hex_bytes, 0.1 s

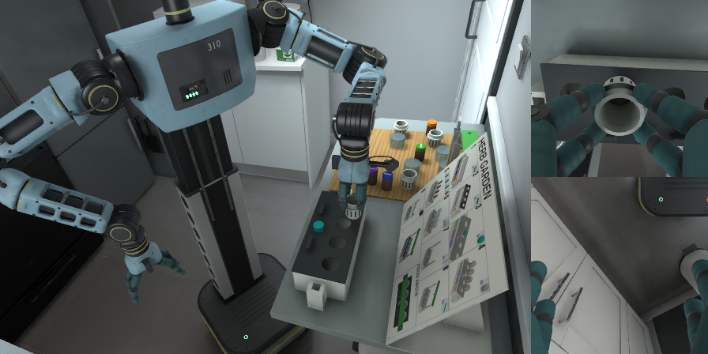R -398 767 569, 0 100 0, 82 0 58, 112, tips 19 -66 131, 19 66 131, -19 66 131, -19 -66 131. L 129 607 634, 0 100 0, -33 0 -95, 21, tips 19 18 131, 19 -19 131, -19 -19 131, -19 19 131. Base. Camera 761, -9 62 78, 99 14 0

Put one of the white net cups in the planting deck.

8008008008008008000008008008008008008008008008008008008007C492480E806808813F1E800800800800800800800800800800800800800800800
